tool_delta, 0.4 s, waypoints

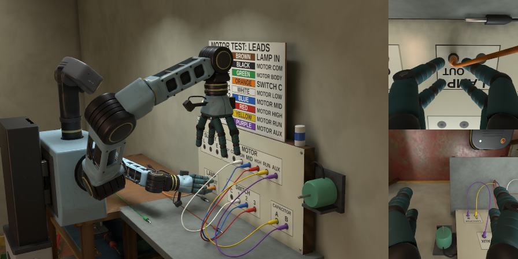R 50 308 1265, 0 100 0, -47 0 88, 112, tips 19 -66 131, 19 66 131, -19 66 131, -19 -66 131. L 31 606 1869, 87 21 45, -46 0 89, 22, tips 18 19 131, 19 -20 131, -19 -19 131, -19 19 131. Base. Camera 691, -1 20 98, 100 3 0

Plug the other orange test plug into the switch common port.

R500500500i500500500m500500500r500500500 L491512452496514499500t500500500i500500500m500500500r500500500
